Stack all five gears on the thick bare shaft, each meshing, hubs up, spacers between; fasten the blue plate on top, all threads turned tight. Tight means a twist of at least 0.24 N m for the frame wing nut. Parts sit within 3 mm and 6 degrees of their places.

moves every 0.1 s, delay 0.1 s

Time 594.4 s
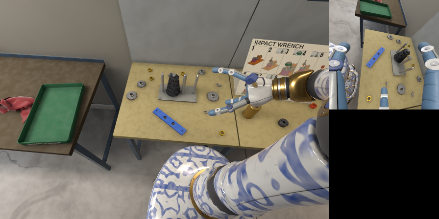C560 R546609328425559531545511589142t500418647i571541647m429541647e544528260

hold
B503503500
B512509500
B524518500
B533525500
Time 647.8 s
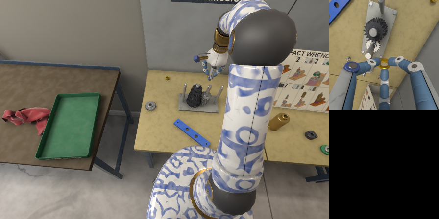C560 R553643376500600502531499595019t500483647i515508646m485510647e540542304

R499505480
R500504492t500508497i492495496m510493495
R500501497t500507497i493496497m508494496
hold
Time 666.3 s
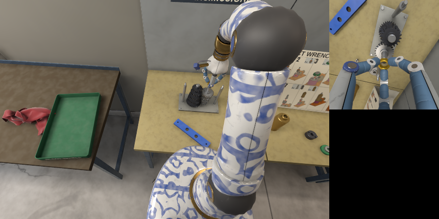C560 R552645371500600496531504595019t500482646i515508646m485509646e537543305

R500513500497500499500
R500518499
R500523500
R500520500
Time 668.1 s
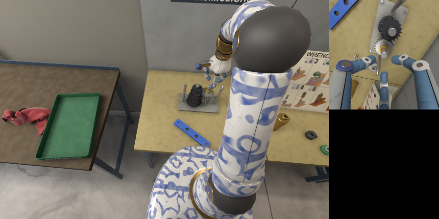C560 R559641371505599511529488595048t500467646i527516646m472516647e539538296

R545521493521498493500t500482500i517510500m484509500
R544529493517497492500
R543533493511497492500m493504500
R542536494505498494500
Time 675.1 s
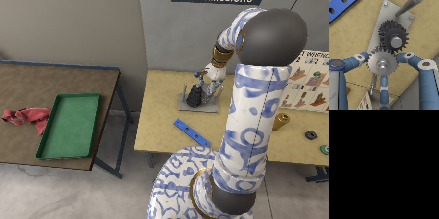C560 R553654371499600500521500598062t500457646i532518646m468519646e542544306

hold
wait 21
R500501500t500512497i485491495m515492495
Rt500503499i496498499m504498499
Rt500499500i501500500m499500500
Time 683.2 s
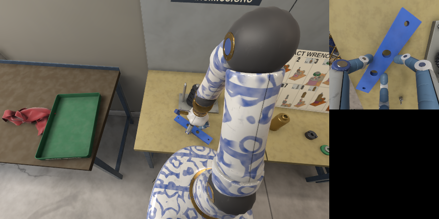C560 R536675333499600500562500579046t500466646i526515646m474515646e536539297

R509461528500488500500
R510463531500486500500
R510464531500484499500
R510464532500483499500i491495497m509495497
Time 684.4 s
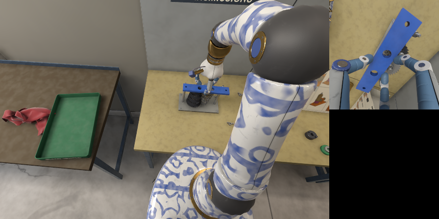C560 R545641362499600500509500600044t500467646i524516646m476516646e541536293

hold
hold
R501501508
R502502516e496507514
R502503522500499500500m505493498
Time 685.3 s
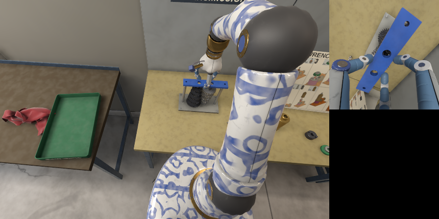C560 R546643373500600500508500600044t500467646i525515646m476515646e540541301

R500504502
R500505500i495492497m504492497
R500506499
R500507499
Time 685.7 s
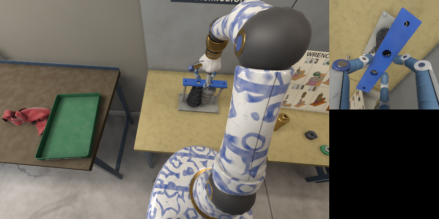C560 R546645373500600501508499600044t500467646i525515646m476515646e540542303

R500508500
R500508500
R500506499
R500503499
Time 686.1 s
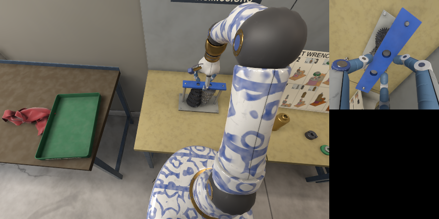C560 R546649373500600501508499600044t500466646i525515646m476514646e540543304

hold
hold
R500501500t500505499i498496499m502496499
R500502500t500499500i499500500m501500500
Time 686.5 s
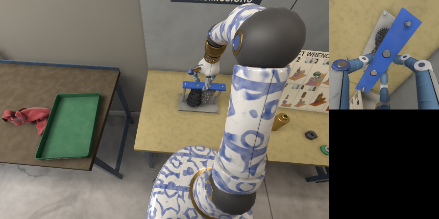C560 R546649373500600501508499600045t500466646i525515646m475515646e540543305

Ri501500500m499500500
R500500500t500499500i502501500m498501500
R500493499t500498500i503501500m497501500
R500487499t500497500i503501500m497501500
R500489500t500494500i508504500m492504500
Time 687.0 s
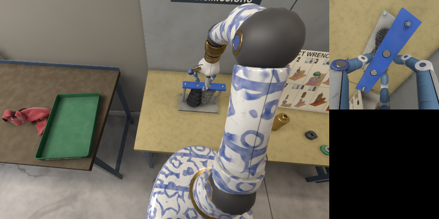C560 R546648373500600501508499600050t500464646i527516646m473516646e540542303

Rt500496500m493504501
Rt500498500i506503501m494503501
hold
R502499498501500500500t500502500i498498500m502498500
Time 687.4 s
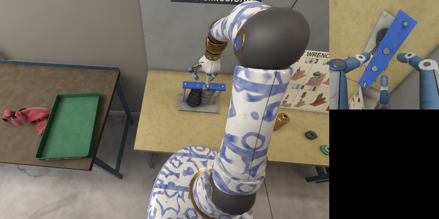C560 R546646373500600501508499600063t500459646i534520646m467520647e540542303

R508494492507501500500t500508500i493495500m508495500
R516490484514502499500t500512500i490494500m510494500
R527492473518502498500t500511500m504497500
R535500465517502497500t500505500i496498500m504497500
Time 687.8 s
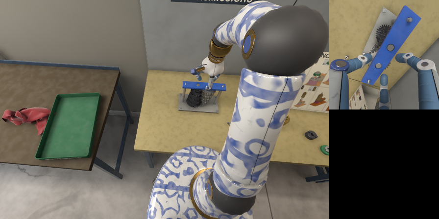C560 R550643369501599514510485598047t500468646i527516647m473515647e542535290

R538512462514503496500i498499499m503498499
R536523464511504495500t500504499i494496498m509495498
R533532469506505496500t500501500i498499500m502500500
R530537472501505498500t500504499i495497499m504498499
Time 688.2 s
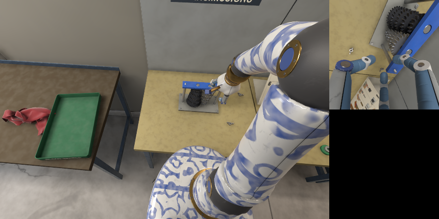C560 R567650355508594534513466593036t500473646i522513646m479512646e546532281

R528542475495504500500t500499501i502501501m497502501
R526543477490504502500
R523543481486504504500
R520540484484503505500
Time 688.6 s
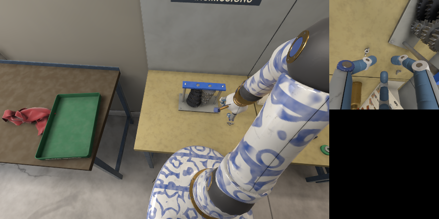C560 R578668344509597524519474595037t500473647i523513646m477513646e556538294

R514532490483502507500
R508522495484502507500
R503511498490502504500
hold
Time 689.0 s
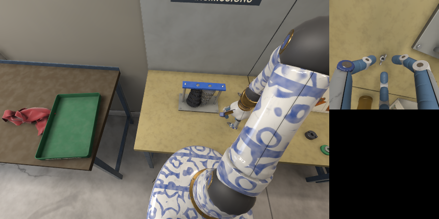C560 R583680339500600501524499597038t500473647i523513646m477514647e562547306

R500499500500500500500
hold
R500501501t500504500i498499500m502499500
R500508501t500506500i496498500m504498500
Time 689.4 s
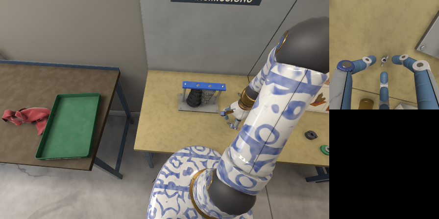C560 R583681339500600500524500597037t500473647i523513646m477514647e562547306

R501516502t500506500
R501516501t500506500i496498500m504497500
R501511500t500506500i496498500m504497500
R500506500t500506500i496498500m504497500
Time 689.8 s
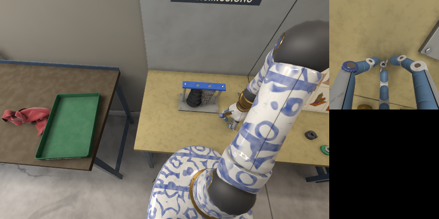C560 R584687340500600500524500597025t500481647i519511646m481511647e564551310

R500502500t500506500i496498500m504498500
Rt500506500i496498500m505498500
Rt500506500i496498500m505498500
Rt500502499i499499499m501499499
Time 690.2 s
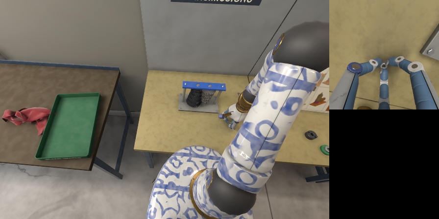C560 R584687340500600500524500597016t500487648i515510647m485509647e564551310

Rt500504497i495496497m505496497
Rt500507496i491494495m509494495
R500499500t500510495i489493494m511493494
R500489500i491494495
R500478500i491494495
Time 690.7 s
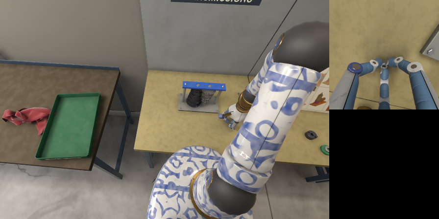C560 R584687340500600500524500597013t500488647i513508645m487508646e564550309

R499464503
R497453506m509493495
R494448511
R492449515
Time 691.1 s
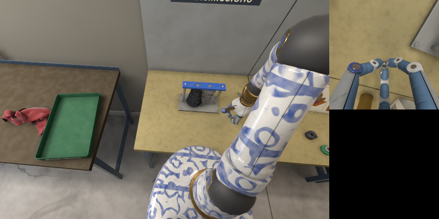C560 R583670342500600501524499597012t500488647i512508645m488509646e556541299

R490450521
R488452526
R484457532
R481465537
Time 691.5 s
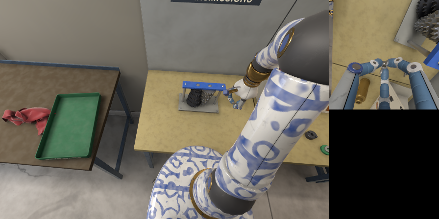C560 R578649351500600501524499597012t500488647i512508645m488509646e551536292

R480475538
R481485537
R485493528
R490497518i493494496m508492495
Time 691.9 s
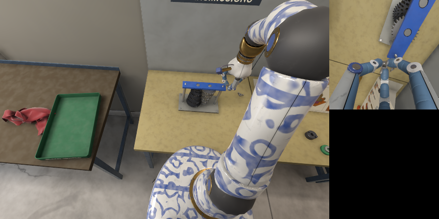C560 R570639366500600500524500597012t500488647i512508645m488509646e548539298

R495499509
hold
hold
hold
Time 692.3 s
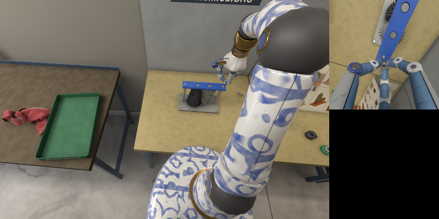C560 R568639370499600500524500597012t500488647i512508645m487508646e548540299

R500507500496500500500
R500513500493500499500
R500513501495500499500
R500509499
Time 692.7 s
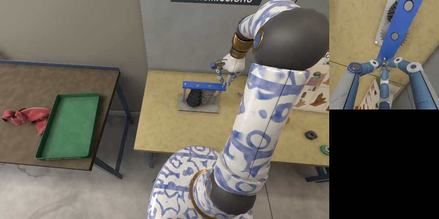C560 R568643369500600494524506597012t500488647i512508645m487508646e548543304

R500507499
R500507500500503500500
R500505500500517500500
R501502500500534500500
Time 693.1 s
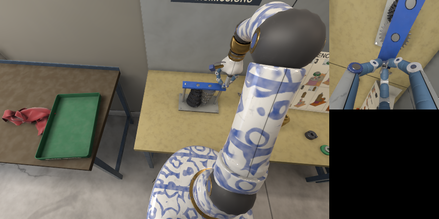C560 R568646369499600494534506594011t500488647i512507645m488509645e548543305

R501501499500547500500m506491495
R500501499500554500500
R500501499500557500500
R500500499500557500500
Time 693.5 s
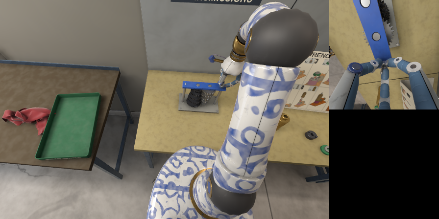C560 R568646369495600495588507546011t500488647i512507645m489509645e545544306

R500500499500557500500
R500501499500554500500t500510495i493496497m505490496
R500500499500534500500
R500500499500513500500
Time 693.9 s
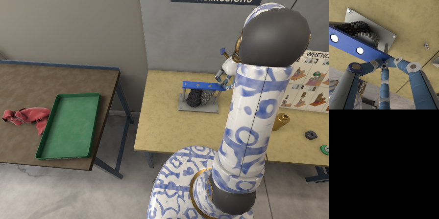C560 R568646369492600500597507478011t500488647i512507645m489509645e542543305

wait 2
R499501499t500508496i495497497m504494497
Rt500503499i498499499m501497499
Rt500499500i501500500m499500500
R501500500499499499500t500498500i501500500m499500500
R504497502500499496500t500498500i502501500m498500500
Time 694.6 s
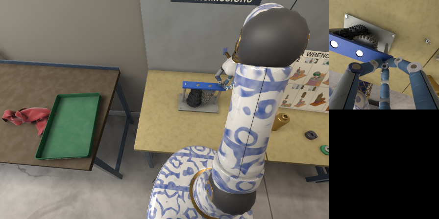C560 R568646369493600500597507476013t500487647i513508645m488510645e542543306

R509494504501500493500t500498500i502501500m497501500
R514493506501499494500t500494499i505503500m494503500
R517496507500498498500t500488498i511506501m489505501
R518499504500498500500t500486497i511506501m488505501
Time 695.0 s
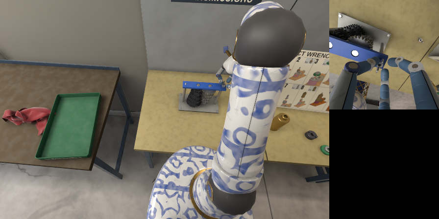C560 R572644371500600500597500477024t500478648i516510645m484511645e542544306

R517499501500498500500t500489497i508504501m492503501
R514499496500497500500t500495498
R512499491500497500500t500501499
R507499487500498500500t500505499
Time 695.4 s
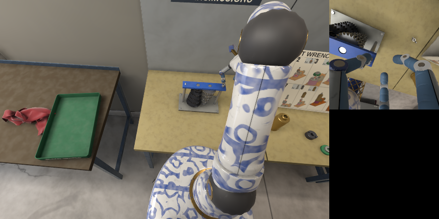C560 R578644371499600500598501481049t500461646i525515646m475515646e544544306

R502500485500498500500t500507499m499500500
R495500481499497500500t500510499
R490499485500496500500t500507500
R487501491499496500500
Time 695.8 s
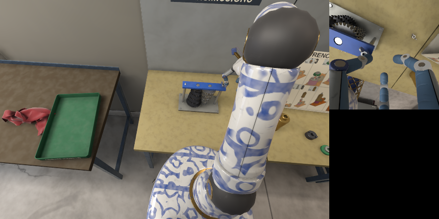C560 R578644366500600501598500483044t500469645i526515646m474515646e544541302

R485500498499496500500t500501501
R485501505499497500500t500498502
R487501510500497500500t500497503
R492501514500497500500t500495503
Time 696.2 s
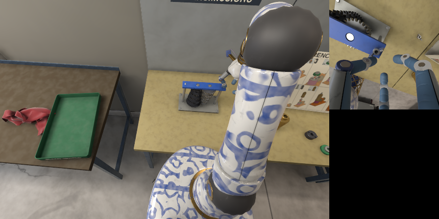C560 R573644366500600500599500487040t500475645i526515646m474515646e542541302

R497500516500498500500t500493503
R503500516500498500500t500493502
R508500515501498500500t500492502
R513500510501498500500
